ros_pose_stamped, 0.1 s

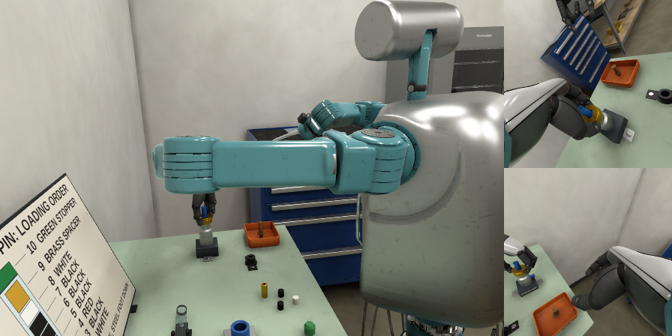R 474 -11 195, 11 54 -84, 98 -21 0, 32, tips 15 14 125, 15 79 126, 6 43 74. L 541 213 104, 0 0 -100, -32 95 0, 30, tips 15 -25 124, 21 -70 125, 4 -69 124. Base. Camera -155 836 493, 62 -74 -27, -77 -63 -4
right_pose: {position: {x: 0.4737, y: -0.0109, z: 0.1945}, orientation: {x: -0.745, y: -0.602, z: -0.223, w: 0.181}}
right_gripper: {position: 0.0317}
right_thumb: {thumb_x: 0.0154, thumb_y: 0.0145, thumb_z: 0.1247}
right_index: {index_x: 0.0155, index_y: 0.0789, index_z: 0.1260}
right_middle: {middle_x: 0.0060, middle_y: 0.0434, middle_z: 0.0742}
left_pose: {position: {x: 0.5408, y: 0.2129, z: 0.1040}, orientation: {x: -0.160, y: 0.987, z: 0.002, w: 0.002}}
left_gripper: {position: 0.0299}
left_thumb: {thumb_x: 0.0151, thumb_y: -0.0247, thumb_z: 0.1238}
left_index: {index_x: 0.0213, index_y: -0.0705, index_z: 0.1247}
left_middle: {middle_x: 0.0035, middle_y: -0.0688, middle_z: 0.1242}
base: {forward: 0.0000, left: 0.0000, turn_left: 0.000}

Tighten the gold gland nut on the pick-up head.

right_pose: {position: {x: 0.4736, y: -0.0110, z: 0.1944}, orientation: {x: -0.745, y: -0.602, z: -0.223, w: 0.181}}
right_gripper: {position: 0.0319}
right_thumb: {thumb_x: 0.0155, thumb_y: 0.0146, thumb_z: 0.1247}
right_index: {index_x: 0.0155, index_y: 0.0789, index_z: 0.1259}
right_middle: {middle_x: 0.0058, middle_y: 0.0439, middle_z: 0.0739}
left_pose: {position: {x: 0.5399, y: 0.2108, z: 0.1041}, orientation: {x: 0.067, y: 0.998, z: 0.002, w: -0.002}}
left_gripper: {position: 0.0153}
left_thumb: {thumb_x: 0.0170, thumb_y: -0.0423, thumb_z: 0.1194}
left_index: {index_x: 0.0209, index_y: -0.0589, index_z: 0.1218}
left_middle: {middle_x: 0.0038, middle_y: -0.0657, middle_z: 0.1232}
base: {forward: 0.0001, left: 0.0001, turn_left: 0.000}
